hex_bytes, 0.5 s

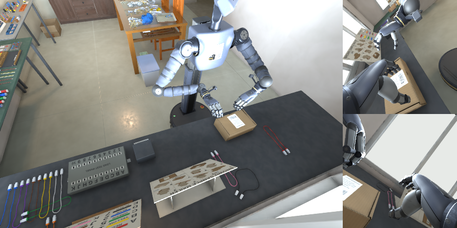R 329 846 640, 28 71 -65, 28 -71 -65, 80, tips 15 -2 124, 21 94 126, 4 93 126, -12 93 122, -28 95 107. L 518 849 736, 0 100 0, 92 0 40, 79, tips 15 0 125, 21 -94 125, 4 -93 126, -12 -93 122, -27 -93 107. Base. Camera 1012, 2 80 60, 100 -2 0

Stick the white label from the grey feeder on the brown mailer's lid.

5B27956908008008002A5800800800800800800800800800800800800800800800965A7374780080080029E800800800800800800800800800800800800800800800800800800
